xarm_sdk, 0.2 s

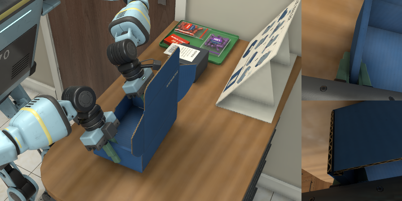R 555 -116 51, 51 0 -86, 0 100 0, 9. L 551 119 48, 50 0 -87, 0 -100 0, 9. Base. Camera 955 -709 923, -33 66 -68, 90 44 0
right.set_servo_cartesian([555.2, -115.9, 51.4, -179.9, 30.6, 179.9])
right.set_gripper_position(70)
left.set_servo_cartesian([551.4, 119.1, 47.9, -180.0, -30.0, 0.0])
left.set_gripper_position(72)
base.move(0.0, 0.0, 0.0)

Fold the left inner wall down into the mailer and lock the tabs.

right.set_servo_cartesian([554.4, -114.8, 52.4, -180.6, 30.5, 179.7])
right.set_gripper_position(33)
left.set_servo_cartesian([551.3, 117.5, 48.1, -179.9, -30.3, 0.1])
left.set_gripper_position(57)
base.move(0.0, 0.1, 0.0)
